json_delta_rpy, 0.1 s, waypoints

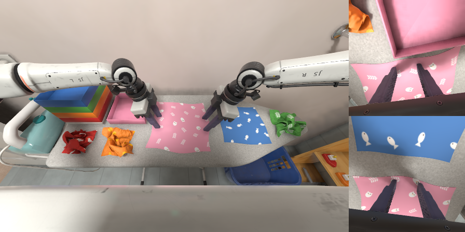R 419 -144 896, 0 26 -97, -100 5 1, 52. L 433 77 896, 0 -26 -97, 100 -5 1, 50. Base. Head 0 55. Camera 141 0 1345, 58 0 -82, 0 -100 0

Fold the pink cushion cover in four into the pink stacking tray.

{"right": {"position": {"x": 0.7, "y": 0.0, "z": -1.5}, "rotation": {"roll": 0.0, "pitch": 0.1, "yaw": 0.0}, "grip": 0.38}, "left": {"position": {"x": 0.0, "y": -0.2, "z": -2.9}, "rotation": {"roll": 0.0, "pitch": -0.1, "yaw": 0.0}}, "base": {"forward": -0.1, "left": 0.1, "turn_left": 0.0}, "head": {"pan": -0.1, "tilt": -0.1}}
